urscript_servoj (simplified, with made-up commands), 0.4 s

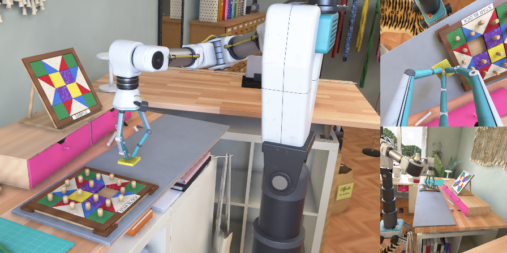R joints 66 38 -80 124 70 -97 50, 473 -93 76, 0 0 -100, 83 55 0, 7, tips 0 -10 198, 8 5 199, -8 5 199. Torso joints 500. Base. Camera -99 801 572, 37 -86 -36, -91 -41 4
servoj([1.1500, 0.6546, -1.3952, 2.1576, 1.2292, -1.6959, 0.8678])
rq_move(245)
set_thumb([0.000, -0.010, 0.198])
set_index([0.008, 0.005, 0.199])
set_middle([-0.008, 0.005, 0.199])
set_torso([0.500])
set_base([0.000, 0.000, 0.0000])

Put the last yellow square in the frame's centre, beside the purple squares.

servoj([1.1521, 0.3772, -1.4344, 2.0297, 1.1958, -1.7335, 1.0423])
rq_move(246)
set_thumb([0.000, 0.004, 0.193])
set_index([-0.010, -0.006, 0.191])
set_middle([0.010, -0.007, 0.190])
set_base([0.000, 0.000, -0.0002])
